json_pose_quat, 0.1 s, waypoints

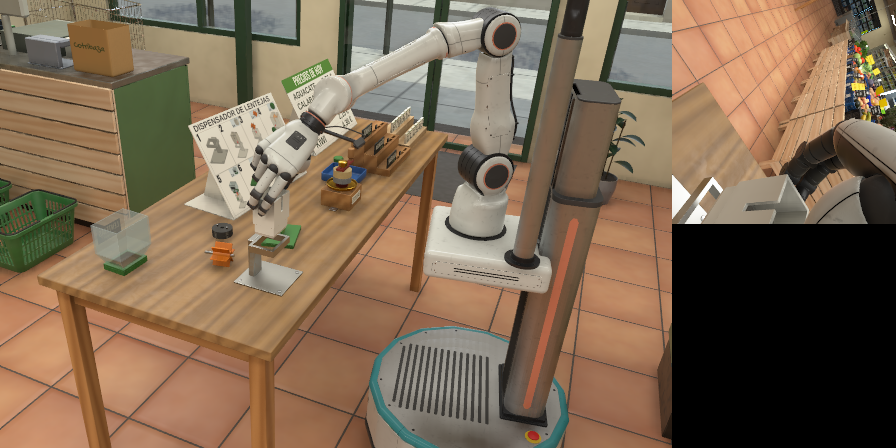R 562 324 219, 47 -7 -88, 18 98 2, 70, tips 22 19 177, 34 110 178, 9 110 178, -14 61 79, -31 60 72. Base. Camera 149 1559 851, 17 -86 -47, -97 -22 4
{"arm": {"position": [0.562, 0.324, 0.219], "rotation": [0.245, 0.090, 0.965, -0.015], "gripper": 0.070, "thumb": [0.022, 0.019, 0.177], "index": [0.034, 0.110, 0.178], "middle": [0.009, 0.110, 0.178], "ring": [-0.014, 0.061, 0.079], "little": [-0.031, 0.060, 0.072]}, "base": [0.000, 0.000, 0.000]}

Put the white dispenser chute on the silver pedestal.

{"arm": {"position": [0.565, 0.332, 0.199], "rotation": [0.241, 0.092, 0.966, -0.017], "gripper": 0.056, "thumb": [0.023, 0.046, 0.173], "index": [0.032, 0.096, 0.176], "middle": [0.009, 0.097, 0.175], "ring": [-0.014, 0.062, 0.079], "little": [-0.030, 0.059, 0.073]}}
